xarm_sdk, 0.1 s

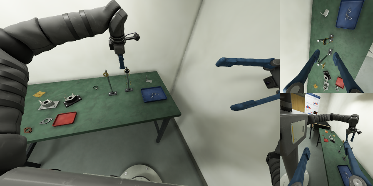R 329 -227 1261, -1 98 -22, 90 11 43, 124. L 629 168 1147, 38 11 -92, -88 -25 -39, 50. Camera 101 7 1429, 70 6 -71, 9 -100 0
right.set_servo_cartesian([328.7, -226.8, 1261.0, 117.0, -61.3, 156.7])
right.set_gripper_position(850)
left.set_servo_cartesian([629.2, 168.2, 1147.4, -156.8, -0.1, -74.0])
left.set_gripper_position(343)

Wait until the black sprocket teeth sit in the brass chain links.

right.set_servo_cartesian([328.6, -226.6, 1261.0, 117.1, -61.3, 156.6])
left.set_servo_cartesian([608.5, 175.1, 1165.3, -157.2, 0.0, -73.9])
